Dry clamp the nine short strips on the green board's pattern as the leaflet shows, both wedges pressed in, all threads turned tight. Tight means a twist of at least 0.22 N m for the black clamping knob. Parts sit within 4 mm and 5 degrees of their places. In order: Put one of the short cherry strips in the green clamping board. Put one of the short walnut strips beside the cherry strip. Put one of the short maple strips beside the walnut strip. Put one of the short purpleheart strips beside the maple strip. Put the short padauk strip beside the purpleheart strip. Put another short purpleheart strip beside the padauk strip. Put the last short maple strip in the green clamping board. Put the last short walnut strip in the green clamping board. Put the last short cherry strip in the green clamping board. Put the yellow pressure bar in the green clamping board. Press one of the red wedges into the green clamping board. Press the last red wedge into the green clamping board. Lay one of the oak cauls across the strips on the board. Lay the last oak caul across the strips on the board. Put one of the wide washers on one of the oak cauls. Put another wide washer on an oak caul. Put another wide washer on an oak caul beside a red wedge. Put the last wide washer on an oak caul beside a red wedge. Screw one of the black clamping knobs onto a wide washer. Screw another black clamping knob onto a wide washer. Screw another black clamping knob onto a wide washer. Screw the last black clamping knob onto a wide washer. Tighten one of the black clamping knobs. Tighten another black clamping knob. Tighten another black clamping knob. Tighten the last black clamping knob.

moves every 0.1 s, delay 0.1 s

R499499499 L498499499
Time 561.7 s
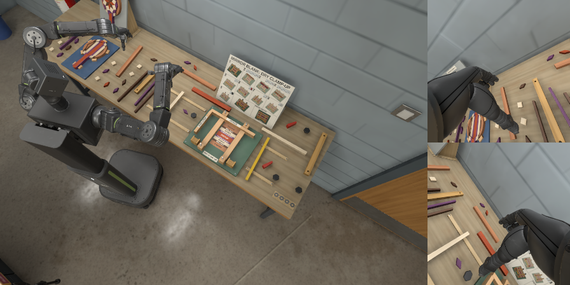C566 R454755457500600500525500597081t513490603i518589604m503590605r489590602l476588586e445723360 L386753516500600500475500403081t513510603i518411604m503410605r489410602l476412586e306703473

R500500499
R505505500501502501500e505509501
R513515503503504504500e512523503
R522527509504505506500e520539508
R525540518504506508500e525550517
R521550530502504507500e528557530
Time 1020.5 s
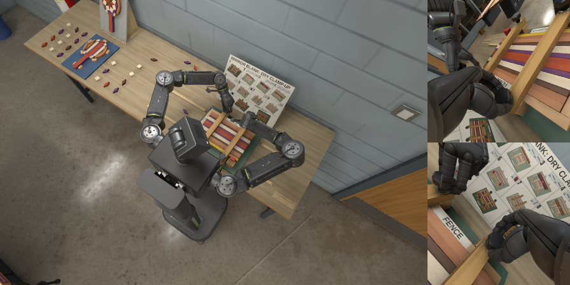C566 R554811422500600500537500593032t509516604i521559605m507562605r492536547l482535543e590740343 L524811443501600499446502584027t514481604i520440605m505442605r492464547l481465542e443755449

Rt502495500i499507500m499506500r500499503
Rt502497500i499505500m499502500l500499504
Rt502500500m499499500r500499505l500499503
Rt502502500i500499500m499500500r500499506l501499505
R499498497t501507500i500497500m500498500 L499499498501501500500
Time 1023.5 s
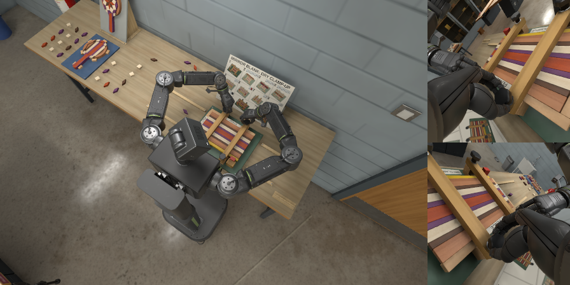C566 R554811420500600499406500534026t507519604i521555605m506560605r492534550l482533545e592755344 L524811443501600499446501584027t512481604i521440605m505442605r492464547l481465542e443755449

Rt514532488r499501499l500501499
Rt516532487m497481492
hold
hold
Rt512528490i497489496m499484494r500501499 Lt499474491i498514496m500511496
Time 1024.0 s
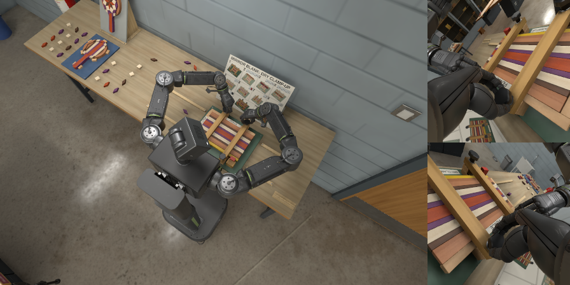C566 R554811420500600499405500532026t509519604i521555605m505560605r491534548l482534543e592756344 L524811443501600499445501584027t512481604i521440605m505441605r492464547l481465542e442755449

Rt505512498i499495499m500493498 Lt499489498i499506499m500505499
Rt500499500i500501500m501500500r500499500 Lt500501500i500499500m500499500
Rt500499500i500501500m500501500r500499501
Rt500499500i500502500m500501500 Lt500501500i500499500m500499500
Rt500498500i500502500m499502500 Lt500502500i500498500m500498500
Rt500496500i500504500m500504500 Lt500505500i500496500m500496500
R499499499t502492500i499510500m500508500r500500503l500499501 Lt500507500i500492500m500492500r500500501l500501501
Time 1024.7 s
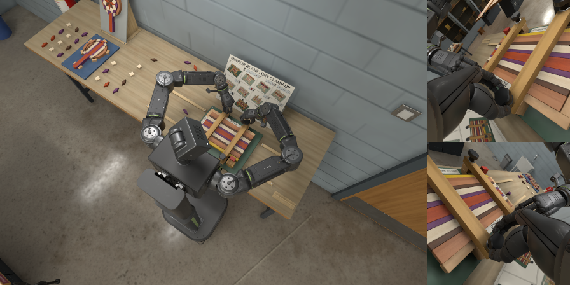C566 R554811420500600499405500532033t508516604i522559605m506563606r492534548l482534543e592756344 L524811443501600499446501584034t513484604i521437606m505438605r492464547l481465542e443755449

Rt503495500i499508500m500506500l500499504 Li499495500m500494500r500502505l501502504
Rt503498500i499505500m500502500r500499503 Lt500502500i499499500m500497500r500501504l501503504
R499498499t502500500i499502500r500500504 L499498499t500501500i499500500r500501505l501501505
R500488499500501500500t502498500i499503500m500501500l500500501 L499488500500499500500t500503500i500498500m500498500r500501504l500500503
R502475498500503500500r500501503l500500501e501486496 L497475501500497500500l500500502
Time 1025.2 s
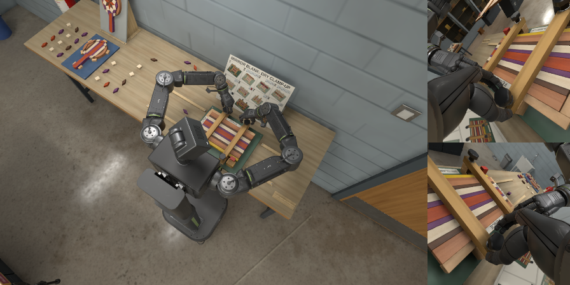C566 R554811420500600499405500533045t512510604i520568605m506569606r492533553l482533547e592755344 L524811443501600499446501584045t513490604i520431606m505432606r492466553l482467548e442755449

R507471495500509500500i500502500r500500502l500500501 L492471504500491500500t500502500l500500501
R512475491500516500500t500499500l500500501 L487475508500484500500r500500501l500500501
R516483489500520500500l500500501 L483483510500480500500l500500501
R519487489500522500500l501500501 L482488512500478500500
R520489489500523500500l501500501 L482490513500477500500e471490498
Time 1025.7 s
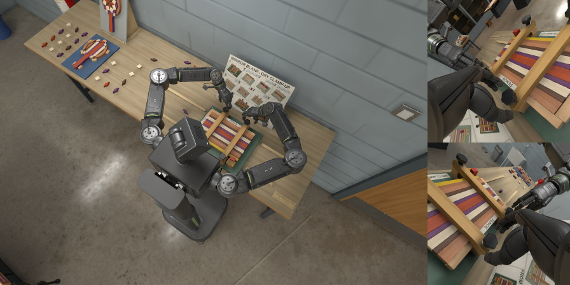C566 R558801418500600499412500547049t513508604i520570605m506570606r492534556l482533549e594750338 L521802446501600500433501575050t513492604i520429606m505430605r492466555l482467549e435750449

R520489489500523500500 L482490513500477500500e472490497
R519489488500523500500l500500501 L481489513500477500500e473489496
R519489488500523500500 L481490512500477500500e473490495
R519489489500523500500 L481490513500477500500e474490494
R519489489500523499500 L482490513500477500500
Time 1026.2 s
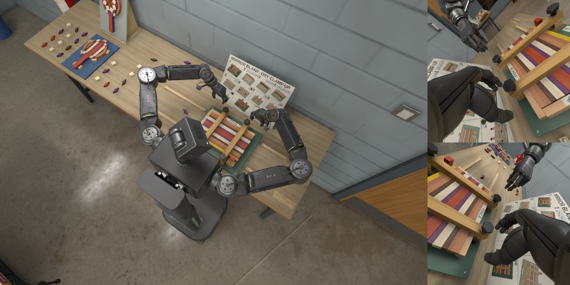C566 R567797414500600499433500574049t513508604i520570605m506570606r492534556l482533550e596746325 L513798452501600500412501547050t513492604i520429606m505430605r492466555l482468550e422746447

R520489489500523499500 L482490513500477500500
R520489489500523499500e500491479 L482490512500477500500
R520490489500523500500e499490481 L482489512500477500500
R519489489500523500500 L481489512500478500500
R519489489501523500500 L481490513500478500500
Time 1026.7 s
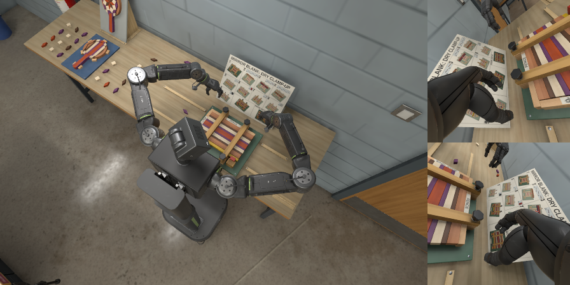C566 R576792409500600499463501593049t513508604i520570605m506570606r492534556l482533550e597743315 L506794458501600500401501514050t513492604i520429606m505430605r492466555l482468550e411742444

R519489489500523499500 L482490513500477500500
R519490488500523499500 L482490513500477500500e486492492
R519489489500523500500 L482489513500477501500e487491492
R519489489500522500500 L482490512500477501500e487492492
R520489489500522500500 L482490513500477501500e488494493
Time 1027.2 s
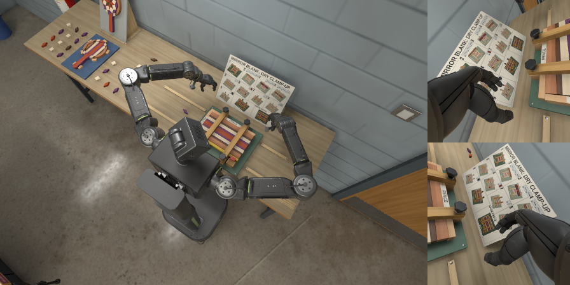C566 R585788404500600500500500600049t513508604i520570605m506570606r492534556l482533550e596740306 L497789465501600500403501476050t513492604i520429606m505430605r492466555l482468550e402738440

R520489489500523499500 L482490513500477500500e488496493
R519489489500523499500 L481490513500477500500e491497494
R519489488500523499500 L482490512501477500500e491497494
R519489488500523499500 L482489513501477501500e493496495
R519490488500523499500 L482489513501477501500e495496496
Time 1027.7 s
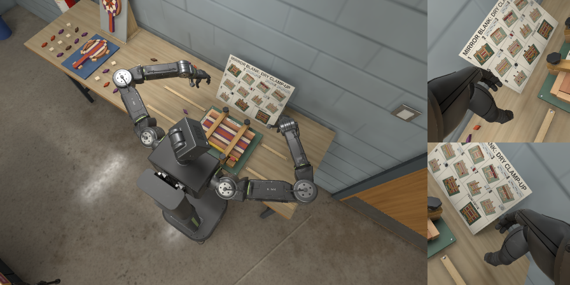C566 R593784400500600500531500595049t513508604i520570605m506570606r492534556l482533550e595740303 L490785470501600500415500447050t513492604i520429606m505430605r492466555l482468550e397737437

R519490489500523500500 L482490513500477501500e497496497
R514492492500517500500 L482490512500477500500e496497497
L482490512500478500500e497496497
L486492509500484500500
R500499499
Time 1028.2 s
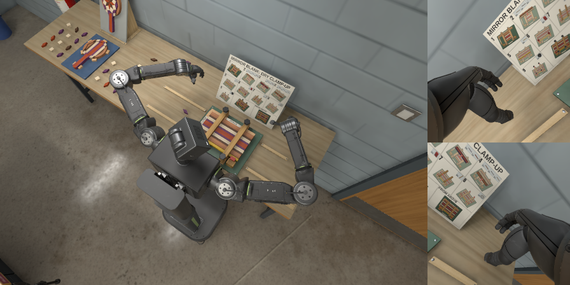C566 R600780396500600500556500583049t513508604i520570605m506570606r492534556l482533550e595739301 L482781476500600500440500420050t513492604i520429606m505430605r492466555l482468550e394736435

hold
L500499499501499500500
hold
hold
hold
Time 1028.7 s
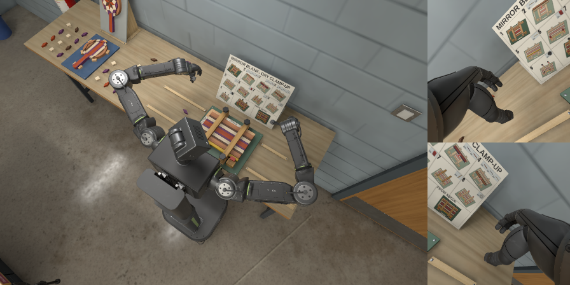C566 R600780396500600500556500583049t513508604i520570605m506571606r492534556l482533550e595739301 L481780477500600501444501417050t513492604i520429606m505430605r492466555l482468550e395735435

hold
hold
hold
hold
hold
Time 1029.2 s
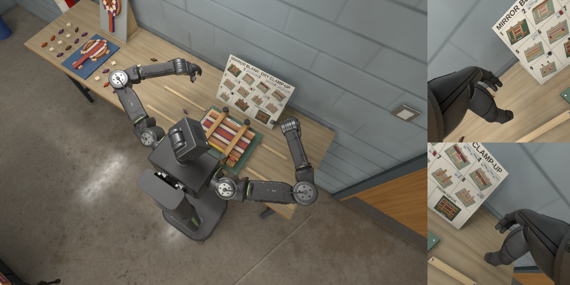C566 R600780396500600500556500583049t513508604i520570605m506570606r492534556l482533550e595739301 L481780477500600501444501417050t513492604i520429606m505430605r492466555l482468550e395735435

hold
hold
hold
hold
hold
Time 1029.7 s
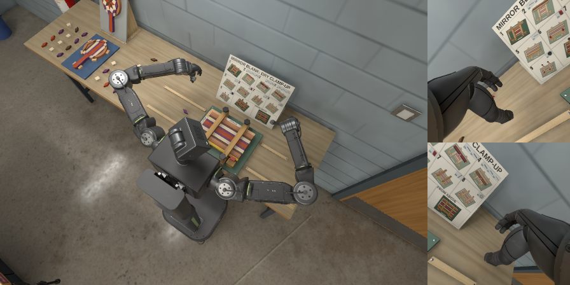C566 R600780396500600500556500583049t513508604i520570605m506571606r492534556l482533550e595739301 L481780477500600501444501417050t513492604i520429606m505430605r492466555l482468550e395735435

done
